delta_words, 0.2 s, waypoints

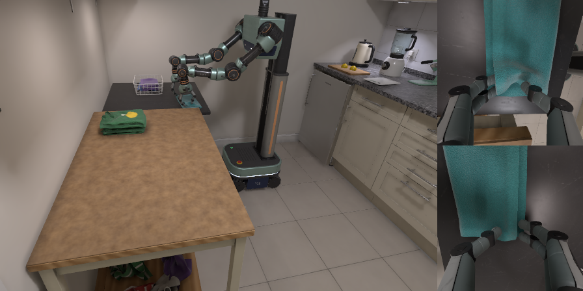R -264 636 1861, 12 99 -3, -92 10 -37, 28, tips 0 -23 146, 12 22 147, -12 22 147. L -178 635 1665, 12 97 19, 93 -17 31, 36, tips 0 27 145, 12 -26 147, -12 -26 146. Base. Camera 632, 3 50 87, 100 -5 0

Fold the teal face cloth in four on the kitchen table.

R left 1 up 1 tipaway 0t500499500i500500500m500500500 L left 1 tipaway 0 open 1t500501500i500499500m500500500 B500500500
